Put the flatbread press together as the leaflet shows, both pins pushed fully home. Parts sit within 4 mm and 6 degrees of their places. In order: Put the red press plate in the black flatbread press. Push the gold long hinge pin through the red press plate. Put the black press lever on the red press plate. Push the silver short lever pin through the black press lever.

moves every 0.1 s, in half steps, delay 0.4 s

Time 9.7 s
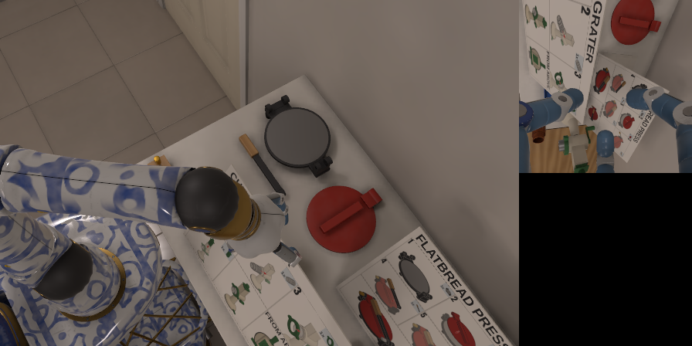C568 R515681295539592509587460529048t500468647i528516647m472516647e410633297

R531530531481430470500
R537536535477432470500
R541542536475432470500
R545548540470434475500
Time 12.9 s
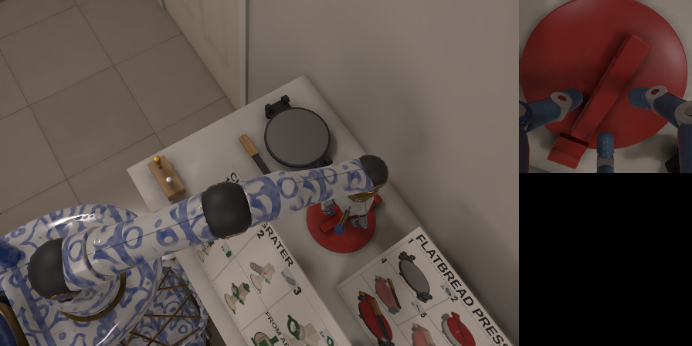C568 R564778337500600500446500584050t500467647i529516647m471516647e493687308

Rt500503500i497498500m503498500
Rt500508500i492496500m508496500
Rt500512500i489494500m511494500
Rt500512500i489494500m511494500
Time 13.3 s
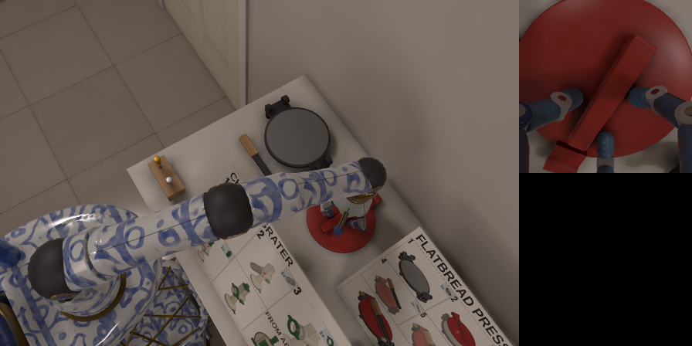C568 R564780337500600500446500584050t500467647i529516647m471516647e494689308

Rt500503499i495497498m505497498
Rt500510494i487492492m513492492
Rt500520488i477485483m523485483
Rt500527485i474482480m526482480
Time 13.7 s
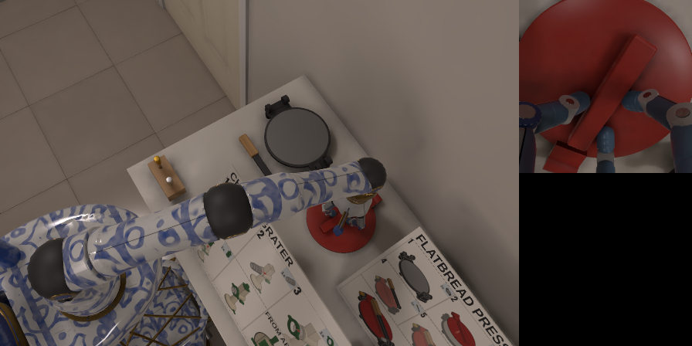C568 R564780337500600500446500584032t500476647i521512647m479512647e494689308

Rt500527485i482483486m518483486
Rt500529484i488483490m512483490
Rt500528484i489482490m511482490
R500492500i489481489m511481489
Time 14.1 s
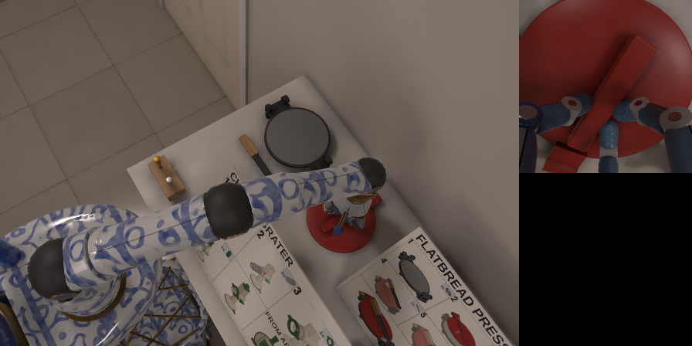C568 R564781337500600500446500584015t500478646i508510641m492510641e494689308

R500486500
R500474500t500528485i490480489m510480489
R498466500
R498462500t500528484i491480489m508480489
R500466500
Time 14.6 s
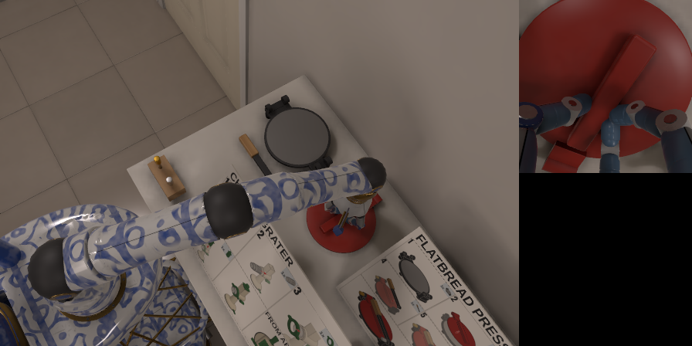C568 R564780338500600500446500584014t500477646i506509641m494509641e494689308

R500478500t500529483i493480490m507480490
hold
Rt500530483i494480491m506480491
hold
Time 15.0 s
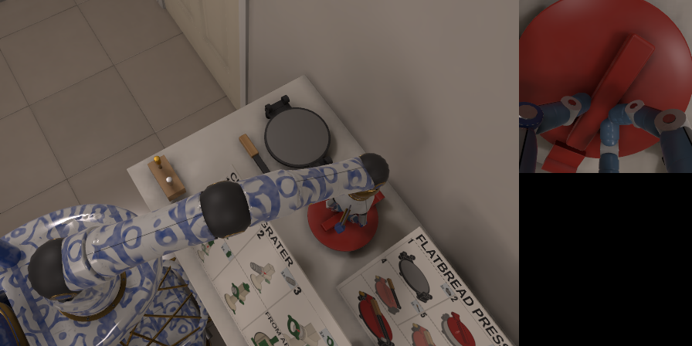C568 R564774338500600500446500584013t500477646i506508642m494508642e493686308

R498492498i495479491m504479491
R498482500
R496466502500498498500t500531482i496479491m503479491
R487446513500486498500
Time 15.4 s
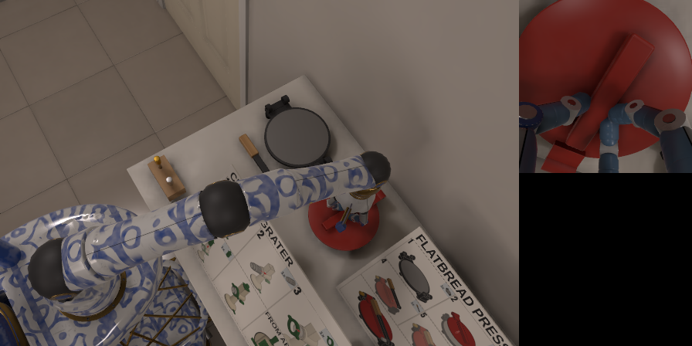C568 R564773338500600500446500584014t500476646i507508642m493508642e493685308

R476432524498472500500i498479492m502479492
R466430543498454500500
R461438561500438500500
R458450573498432500500
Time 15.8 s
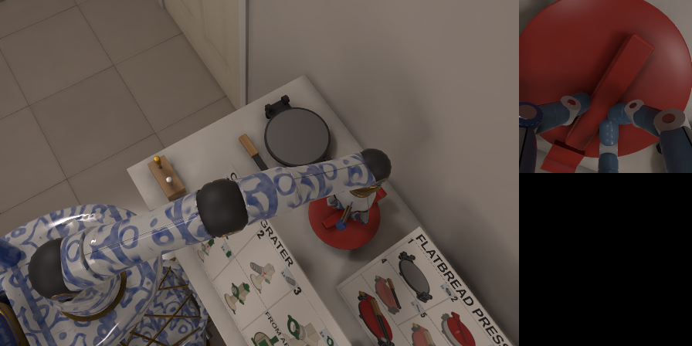C568 R563769338501600500444500583013t500476646i507508642m493508642e492683307

R457462579498430500500
R457472581500430500500
R457482583500432500500
R454492584498432500500
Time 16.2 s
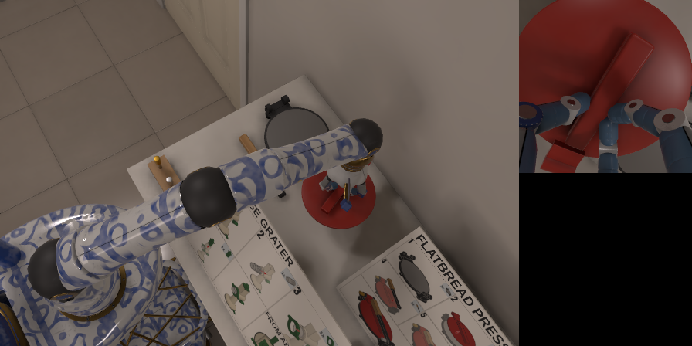C568 R556756349501600500417501555014t500476646i507507642m493507642e487675309

R454502588498432500500t500532481
R452514586500434500500
R453528580500438500500
R458542567500452500500
